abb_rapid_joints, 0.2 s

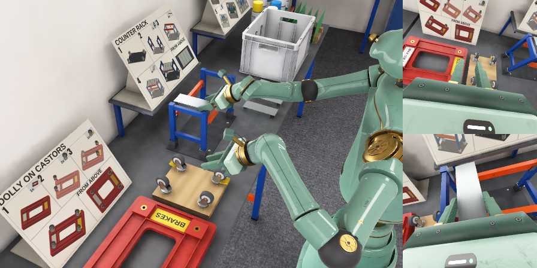R joints 72 -4 -51 67 31 -91 -103, 712 5 225, 81 -1 -58, -1 -100 1, 58. L joints 53 78 -32 126 -149 78 24, 536 376 306, 82 1 -58, 0 -100 -1, 26. Torso joints 305. Base. Camera 241 1099 1074, 31 -70 -64, -91 -41 1
T_ROB_R: MoveAbsJ [71.9,-3.8,-51.3,66.9,31.0,-90.7,-102.9], vmax, fine, tool0;
T_ROB_R: g_MoveTo 57.5;
T_ROB_L: MoveAbsJ [53.5,78.4,-31.6,126.1,-148.9,78.2,23.7], vmax, fine, tool0;
T_ROB_L: g_MoveTo 26.4;
Set_torso [304.8];
Set_base [0.0,0.0,0.0];

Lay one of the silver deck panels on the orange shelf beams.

T_ROB_R: MoveAbsJ [71.2,-3.5,-52.3,66.1,29.9,-88.5,-103.0], vmax, fine, tool0;
T_ROB_R: g_MoveTo 47.4;
T_ROB_L: MoveAbsJ [53.4,78.4,-31.6,126.1,-148.9,78.1,23.7], vmax, fine, tool0;
Set_base [-0.2,-0.1,0.0];
